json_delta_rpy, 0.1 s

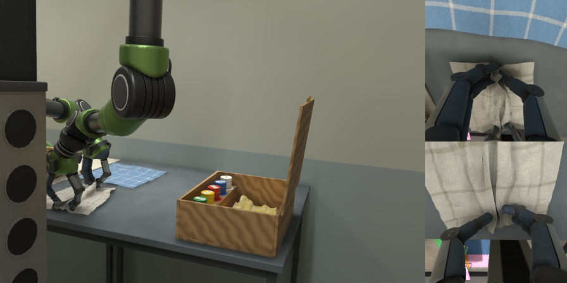R 261 112 816, 0 -2 -100, 17 -99 2, 24, tips 0 -15 139, 12 18 143, -12 35 146. L 450 148 818, -1 1 -100, 2 -100 -1, 0, tips 0 7 141, 12 -6 144, -12 -5 145. Base. Camera -559 -634 1200, 92 35 -18, 36 -93 5

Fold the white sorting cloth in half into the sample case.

{"right": {"grip": 0.07, "thumb": {"thumb_x": 0.0, "thumb_y": -2.1, "thumb_z": 1.5}, "index": {"index_x": 0.0, "index_y": 0.4, "index_z": 1.5}, "middle": {"middle_x": 0.0, "middle_y": 1.5, "middle_z": 0.7}}}
